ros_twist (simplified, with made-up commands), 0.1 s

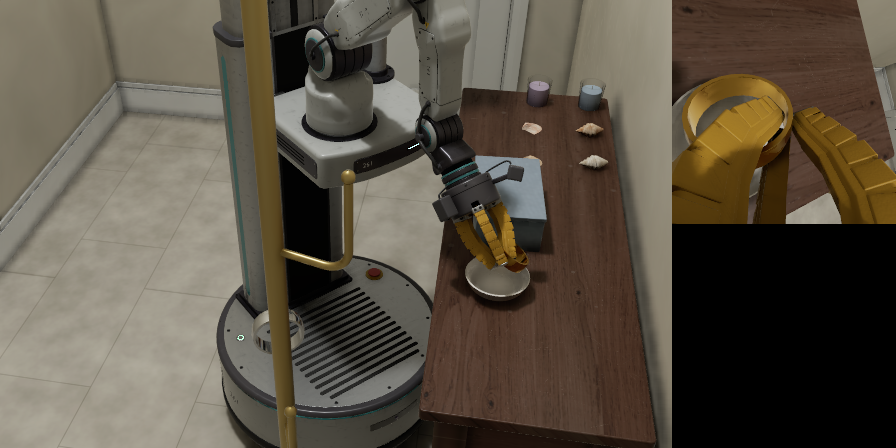R 541 -4 80, 74 -1 -67, 56 -55 62, 6. Camera 1238 -798 970, -65 44 -62, 56 83 -1

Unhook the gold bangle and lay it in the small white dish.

twist: {linear: {x: -0.010, y: -0.003, z: -0.074}, angular: {x: 0.00, y: 0.00, z: 0.00}}
gripper: {position: 0.000}
